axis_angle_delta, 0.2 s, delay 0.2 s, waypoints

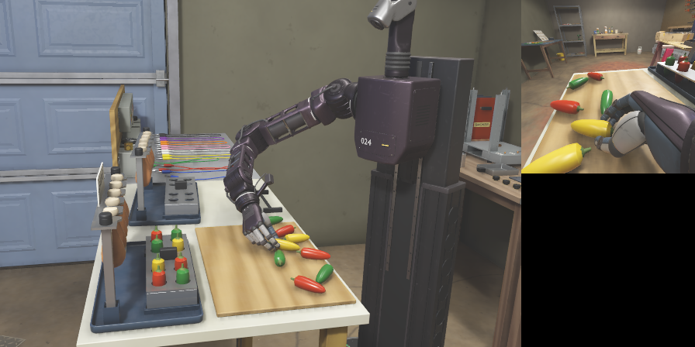R 418 -75 29, -38 55 -75, 82 57 0, 21, tips 13 23 104, 20 58 106, 5 57 105, -8 34 54, -18 33 48. Base. Camera 1250 766 535, -65 -71 -27, -74 67 2

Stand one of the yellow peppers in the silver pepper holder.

position: 0.3 -5.3 5.2; rotation: -0.80 -0.55 -0.25 8.6; gripper: 0.8; thumb: 0.0 0.6 -0.2; index: -0.1 -0.3 -0.1; middle: 0.0 -0.4 -0.1; ring: 0.0 0.0 -0.3; little: 0.0 0.0 -0.2
base: 0.0 0.0 0.0
